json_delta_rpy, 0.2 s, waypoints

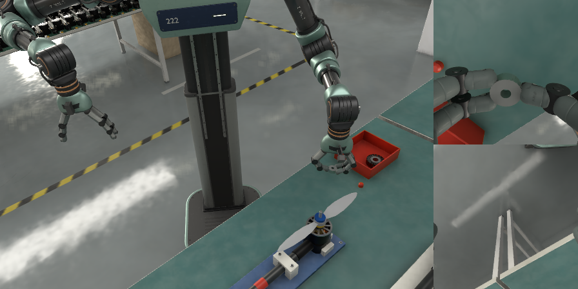R 321 -352 294, 0 0 -100, 0 100 0, 126, tips 0 -75 146, 12 74 147, -12 74 147. L 360 367 87, 0 0 -100, -18 -98 0, 17, tips 0 19 129, 12 -15 130, -12 -15 130. Base. Camera 1121 46 868, -77 -3 -64, 4 99 -10

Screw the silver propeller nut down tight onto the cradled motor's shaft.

{"right": {"position": {"x": 0.0, "y": -0.4, "z": 0.0}, "rotation": {"roll": 0.0, "pitch": -0.1, "yaw": 0.0}}, "left": {"position": {"x": 39.1, "y": -21.6, "z": 30.0}, "rotation": {"roll": 0.0, "pitch": 0.1, "yaw": 16.0}, "grip": 0.02, "thumb": {"thumb_x": 0.0, "thumb_y": -5.0, "thumb_z": -1.0}, "index": {"index_x": 0.0, "index_y": 4.3, "index_z": -1.8}, "middle": {"middle_x": 0.0, "middle_y": 4.8, "middle_z": -2.1}}, "base": {"forward": -0.1, "left": -0.6, "turn_left": 0.0}}
